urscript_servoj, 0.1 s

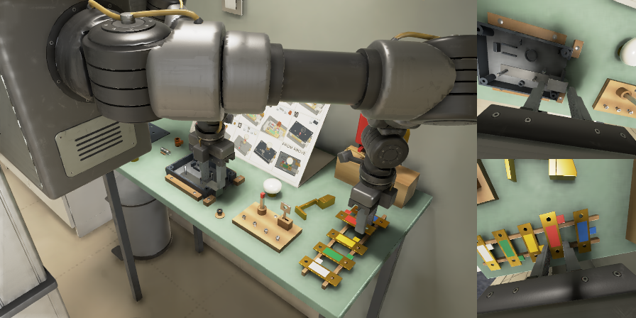R joints 89 51 -124 95 -56 -3 -137, 483 -421 40, 0 0 -100, 100 0 0, 25. L joints 82 -14 -113 95 -69 -9 19, 364 -66 47, 0 0 -100, 2 -100 0, 45. Torso joints 813. Base. Camera -173 -649 659, 60 56 -57, 68 -74 0
servoj([1.5592, 0.8857, -2.1639, 1.6499, -0.9708, -0.0507, -2.3896]) # right
rq_move(196) # right
servoj([1.4386, -0.2363, -1.9771, 1.6522, -1.2021, -0.1579, 0.3391]) # left
rq_move(152) # left
set_torso([0.813])
set_base([0.000, 0.000, 0.0000])

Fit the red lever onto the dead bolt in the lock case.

servoj([1.5796, 0.8562, -2.1356, 1.7603, -1.0209, -0.0922, -2.2648]) # right
rq_move(254) # right
servoj([1.4605, -0.1681, -1.9459, 1.7437, -1.2311, -0.1664, 0.4550]) # left
rq_move(161) # left
set_base([0.000, 0.000, -0.0003])
